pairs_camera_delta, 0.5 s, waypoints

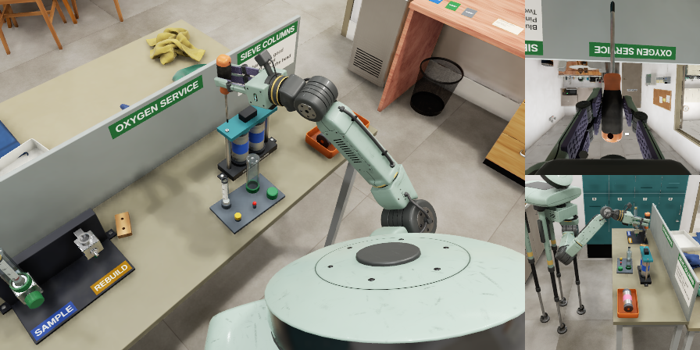R -81 -227 964, -77 -30 57, -61 61 -51, 32. Base. Camera 961, 3 -63 -78

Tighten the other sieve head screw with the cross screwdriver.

position x=-3 y=+8 z=+8 rotation rx=+0.1 ry=-1.0 rz=-1.2 grip=-32 | base forward=+0 left=+0 turn_left=+0.0
